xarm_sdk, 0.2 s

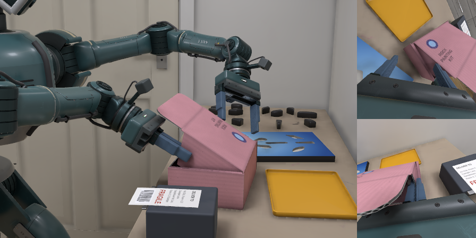R 514 -91 102, 88 7 -48, 9 -100 2, 2. L 565 171 107, 18 -63 -75, -66 -65 39, 92. Base. Camera 810 -1018 411, -31 92 -24, 95 32 0
right.set_servo_cartesian([514.2, -91.3, 101.9, 177.2, -61.4, 7.6])
right.set_gripper_position(18)
left.set_servo_cartesian([565.2, 170.5, 107.4, 152.9, -32.2, -30.2])
left.set_gripper_position(714)
base.move(0.0, 0.0, 0.0)

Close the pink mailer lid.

right.set_servo_cartesian([514.5, -91.1, 101.2, 177.1, -61.1, 8.0])
right.set_gripper_position(27)
left.set_servo_cartesian([575.9, 160.1, 109.8, 144.6, -34.7, -30.9])
base.move(0.0, 0.1, 0.0)
